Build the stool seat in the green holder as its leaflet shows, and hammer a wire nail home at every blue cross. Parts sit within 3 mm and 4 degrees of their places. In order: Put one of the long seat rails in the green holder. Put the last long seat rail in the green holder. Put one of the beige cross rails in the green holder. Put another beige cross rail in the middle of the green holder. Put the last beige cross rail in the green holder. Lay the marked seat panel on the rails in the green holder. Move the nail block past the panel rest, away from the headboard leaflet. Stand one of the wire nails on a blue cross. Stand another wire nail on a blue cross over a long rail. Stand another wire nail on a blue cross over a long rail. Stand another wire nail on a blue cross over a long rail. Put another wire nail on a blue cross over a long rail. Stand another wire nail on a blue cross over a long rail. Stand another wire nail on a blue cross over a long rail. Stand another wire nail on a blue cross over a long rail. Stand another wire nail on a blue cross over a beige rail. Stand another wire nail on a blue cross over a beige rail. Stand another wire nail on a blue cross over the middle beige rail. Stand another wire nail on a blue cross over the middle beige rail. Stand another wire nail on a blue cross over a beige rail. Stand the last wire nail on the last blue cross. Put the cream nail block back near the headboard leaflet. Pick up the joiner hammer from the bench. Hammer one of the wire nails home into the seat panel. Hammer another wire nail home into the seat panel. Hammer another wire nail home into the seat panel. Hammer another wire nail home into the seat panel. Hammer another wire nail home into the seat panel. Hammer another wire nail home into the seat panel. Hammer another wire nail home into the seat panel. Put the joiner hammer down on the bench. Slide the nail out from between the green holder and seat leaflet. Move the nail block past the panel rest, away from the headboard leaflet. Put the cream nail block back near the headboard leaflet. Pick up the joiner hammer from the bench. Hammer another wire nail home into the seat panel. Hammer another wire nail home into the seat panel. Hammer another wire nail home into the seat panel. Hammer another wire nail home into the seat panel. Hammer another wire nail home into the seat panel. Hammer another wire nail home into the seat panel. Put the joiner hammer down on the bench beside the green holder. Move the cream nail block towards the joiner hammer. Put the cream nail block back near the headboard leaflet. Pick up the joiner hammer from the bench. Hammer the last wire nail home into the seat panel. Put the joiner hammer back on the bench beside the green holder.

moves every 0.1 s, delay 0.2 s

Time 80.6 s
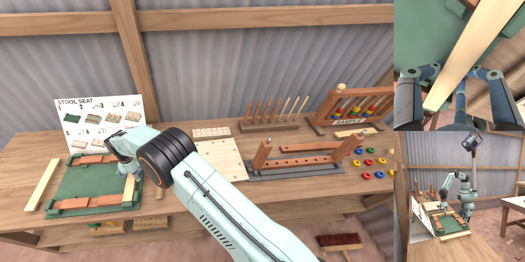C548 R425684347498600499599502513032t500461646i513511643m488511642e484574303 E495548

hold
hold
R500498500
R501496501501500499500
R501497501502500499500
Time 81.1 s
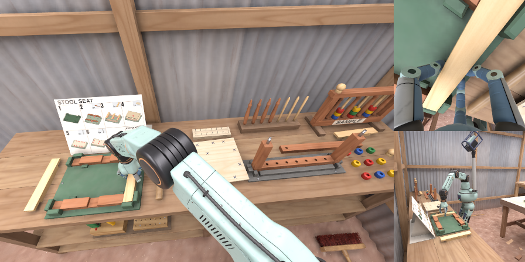C548 R425685347498600499599502513032t500461646i513511643m488511642e484575303 E495548

R500500500501500499500
R500502500
R500505500
R500505500501500500500
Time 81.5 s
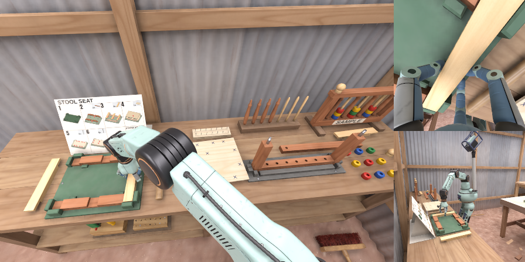C548 R426685347500600500599500513032t500461646i513511643m488511642e484575302 E495548

R500506500
R500506500
R500500500
hold
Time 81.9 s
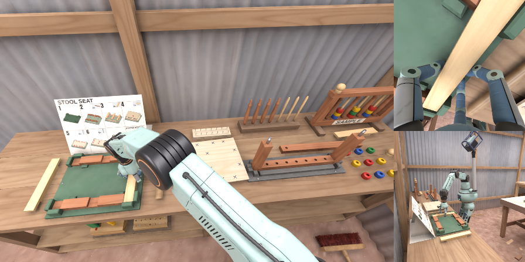C548 R425686348499600501599501513032t500462646i513512643m488511642e483576303 E495548

hold
hold
hold
hold
R501503500
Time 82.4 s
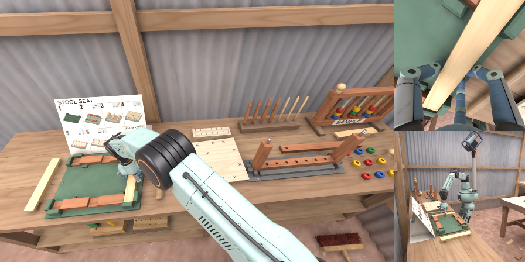C548 R426686347499600501599500513032t500462646i513511643m488511642e484575302 E495548

R501506500
R501507500
hold
hold
R500504500
